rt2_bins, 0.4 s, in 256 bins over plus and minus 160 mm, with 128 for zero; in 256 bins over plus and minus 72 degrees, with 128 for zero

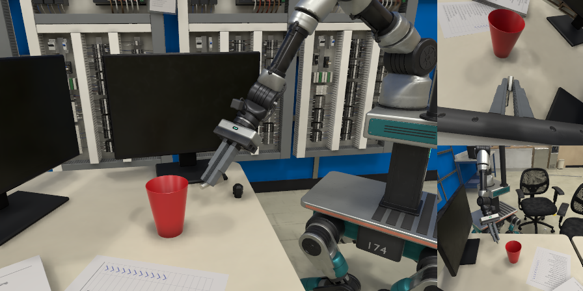R 361 582 72, 18 66 -73, 98 -16 10, 14. Camera -124 1160 416, 58 -75 -31, -79 -61 -1

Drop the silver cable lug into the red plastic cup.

0 128 141 154 121 122 136 255
